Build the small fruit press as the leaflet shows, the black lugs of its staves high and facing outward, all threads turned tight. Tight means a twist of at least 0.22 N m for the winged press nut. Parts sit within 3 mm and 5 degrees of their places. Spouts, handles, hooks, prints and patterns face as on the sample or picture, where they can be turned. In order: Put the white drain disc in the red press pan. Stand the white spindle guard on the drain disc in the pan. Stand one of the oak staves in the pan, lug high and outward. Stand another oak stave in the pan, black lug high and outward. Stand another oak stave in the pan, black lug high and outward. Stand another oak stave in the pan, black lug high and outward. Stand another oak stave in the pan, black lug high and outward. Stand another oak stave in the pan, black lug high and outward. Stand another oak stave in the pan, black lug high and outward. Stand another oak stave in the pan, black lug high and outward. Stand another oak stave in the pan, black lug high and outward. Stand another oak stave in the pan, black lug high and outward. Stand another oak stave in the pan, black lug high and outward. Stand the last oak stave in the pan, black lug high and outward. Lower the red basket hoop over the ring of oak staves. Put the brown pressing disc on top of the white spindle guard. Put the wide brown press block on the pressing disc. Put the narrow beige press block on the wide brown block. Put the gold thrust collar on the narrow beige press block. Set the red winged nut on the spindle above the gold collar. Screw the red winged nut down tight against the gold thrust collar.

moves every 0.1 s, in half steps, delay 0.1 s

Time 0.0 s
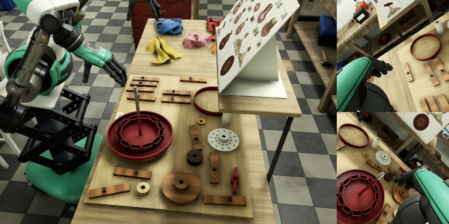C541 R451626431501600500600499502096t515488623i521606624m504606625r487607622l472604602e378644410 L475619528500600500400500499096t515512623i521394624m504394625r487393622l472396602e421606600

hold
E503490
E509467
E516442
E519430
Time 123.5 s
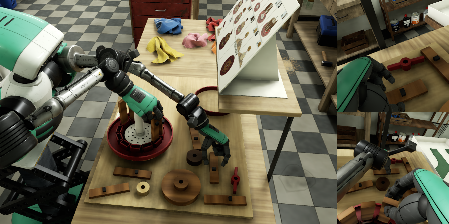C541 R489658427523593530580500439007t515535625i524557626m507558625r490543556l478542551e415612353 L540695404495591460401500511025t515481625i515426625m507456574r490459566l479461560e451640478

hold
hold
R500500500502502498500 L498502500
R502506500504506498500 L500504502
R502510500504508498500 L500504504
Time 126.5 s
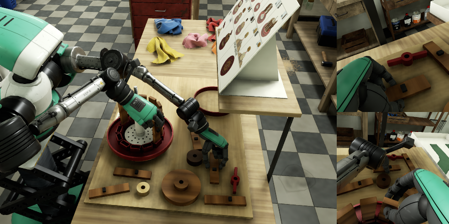C541 R490665427526591531577500436012t515533624i524560626m507560625r490543556l478542551e416614353 L540701405495591460401500511015t516475625i515433626m507456574r490459566l479461560e453645481

R502462500t500490500i500512499m499511500l500499503 Lt500492498i501509498m500500499r500500499l500500499
R505456489506502503500i500509499r500498507l501497504e485492493 Lt500483495i502517494m500500497r500500497l500500497
R512452477517506504500l500499505e480500480 Lt501477493i503523492
R518456460529510509500r500499504l500500503e478516464 Lm500500497r500500497
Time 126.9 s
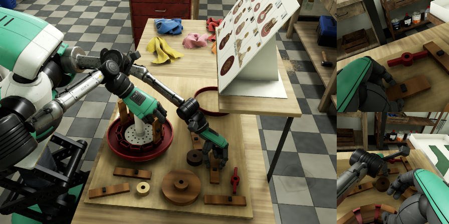C541 R490657425525591534576503435033t515523624i524571625m506571625r490541561l478540554e415612352 L540701405496591460401500511014t516474624i515435625m507456572r491459564l479461558e453645481

R524464445539514512500l500500503 L498498498t502477493i504522492m500500497r499500497l501499498
R530470437544516514500r500500502l501499502 L494480501t501481495i503519494m500500497l501499498e504488516
R530470437546516513500r500500502l501499502 L490454503t501483496i503517495m500500497r500500497l501499498e503474528
R528468439545516511500 L485426506498500496500t500490498i501510498m500500497l500500498e504456538
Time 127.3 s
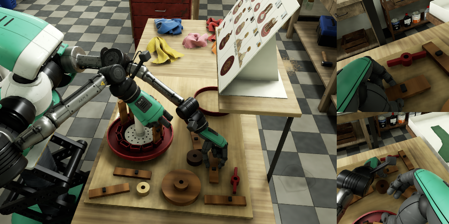C541 R495649415522580555568528432034t515522624i524571625m506572625r490540565l479539558e410618344 L539699405495592460401500511013t516474624i515435625m507456568r490459561l479460555e453644482

R526466439543516512500l500500501 L476408502495498492500m500500497r500499497l500500498e501446546
R526470439544516514500 L470400499493496489500m500500497l500500498e497442549
R526472441544516514500 L467398495493496489500i502511497m500500497r500499498l500499498e490444543
R528472441546518513500 L467396493493496487500e481436534
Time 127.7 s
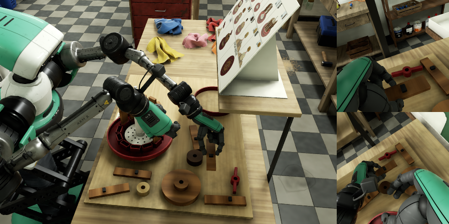C541 R501642403523561576557555439034t515522624i524571625m506572625r490540566l479539560e407624338 L535680405502590457401506509014t515474624i515434626m507456565r490459558l479459553e453633491

R526472441546518513500 L465398494491496487500m500499498r500499498l500499499e477436529
R526472441543516512500 L465398494491496487500l500499499e474440523
R526470441543516512500 L467396495491496489500t501489497r499499499e472444517
R526472441546516513500 L467398493493496489500e467448513
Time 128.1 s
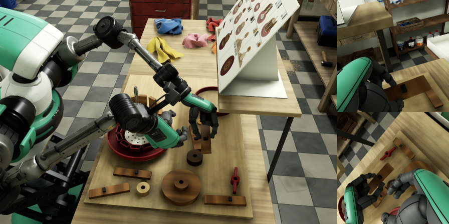C541 R507635391528537589544577454034t515522624i524571625m506572625r490540566l479539560e406629335 L528658403512586451401516505014t515475624i515435626m507455562r490458556l478458551e448620497

R526472443546516513500 L469398495493496487500e469452511
R523474447541516512500 L469402493493498487500e471458509
R520476458535514510500 L469410495493498489500e479470510
R518484482525510507500 L475428495493498491500e489484509
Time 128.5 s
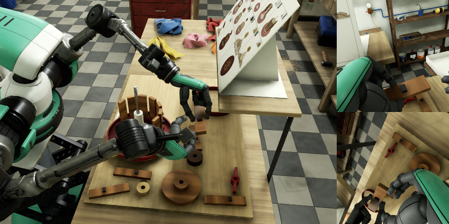C541 R512629380536511593532592476034t515522624i524571625m506572625r490540566l479539560e407632334 L522638402521582447403526501014t515475624i515435626m507455562r490457556l478458551e442610499

R519492508512504503500 L484448498495498492500e495492507
R514498515504502502500 L492474501
hold
hold
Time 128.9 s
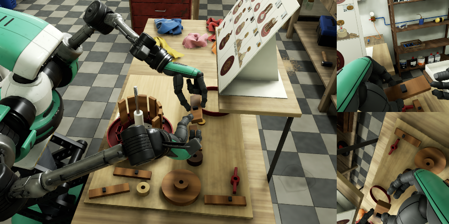C541 R516627380539504592529594484034t515522624i524571625m506572625r490540566l479539560e410633335 L519628401525580445404530499014t515475624i515435626m507455562r490457556l478458551e440608501

L498498498
hold
hold
R501500512502502498500t500505500i500496500m500496500
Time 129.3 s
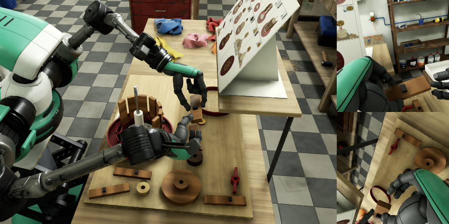C541 R516627380539504592529594484034t515522624i524571625m506572625r490540566l479539560e409633335 L519628401525580445404530499014t515475624i515435626m507455562r490457556l478458551e440608501

R504502524
R509502527502502498500m500496500
R511500527t500504500i500496500m500496500
R508500523t500504500m500496500 Lt502489498
